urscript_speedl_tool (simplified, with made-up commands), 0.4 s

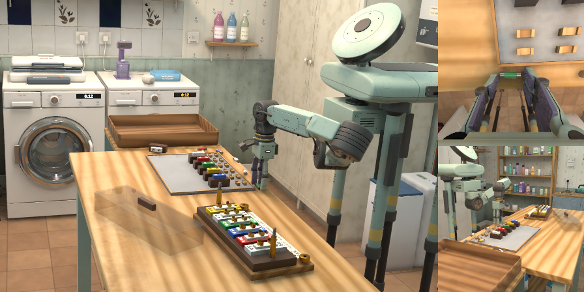R 183 686 1909, 0 100 0, -26 1 97, 47. Base. Camera 708, 2 28 96, 100 -6 0

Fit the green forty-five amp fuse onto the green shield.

speedl(in_tool([0.000, 0.000, -0.001, 0.00, 0.00, 0.00]), a=5)
rq_move(199)
set_base([0.000, 0.000, 0.000])
